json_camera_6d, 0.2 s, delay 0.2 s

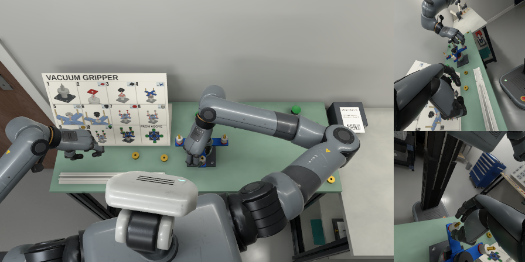R 19 83 1056, 14 47 87, -64 71 -28, 29, tips 17 24 123, 26 70 124, 6 70 124, -13 40 66. L -341 77 1006, 0 46 89, -94 30 -15, 13, tips 17 -26 108, 26 -67 109, 6 -44 75, -13 -41 66. Camera 1141, 0 -45 -89
{"right": {"position": [0.019, 0.083, 1.056], "rotation": [0.753, 0.524, -0.399, -0.644, 0.713, -0.278], "gripper": 0.029, "thumb": [0.017, 0.024, 0.123], "index": [0.026, 0.070, 0.124], "middle": [0.006, 0.070, 0.124], "ring": [-0.013, 0.040, 0.066]}, "left": {"position": [-0.341, 0.077, 1.006], "rotation": [0.337, 0.836, -0.433, -0.942, 0.299, -0.154], "gripper": 0.013, "thumb": [0.017, -0.026, 0.108], "index": [0.026, -0.067, 0.109], "middle": [0.006, -0.044, 0.075], "ring": [-0.013, -0.041, 0.066]}}

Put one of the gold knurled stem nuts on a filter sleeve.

{"right": {"position": [0.058, 0.043, 1.030], "rotation": [0.738, 0.542, -0.402, -0.662, 0.696, -0.278], "gripper": 0.038, "thumb": [0.017, 0.019, 0.123], "index": [0.026, 0.074, 0.124], "middle": [0.006, 0.074, 0.124], "ring": [-0.013, 0.040, 0.066]}, "left": {"position": [-0.341, 0.077, 1.006], "rotation": [0.337, 0.836, -0.433, -0.941, 0.300, -0.155], "gripper": 0.013, "thumb": [0.017, -0.026, 0.108], "index": [0.026, -0.067, 0.109], "middle": [0.006, -0.043, 0.074], "ring": [-0.013, -0.041, 0.066]}}
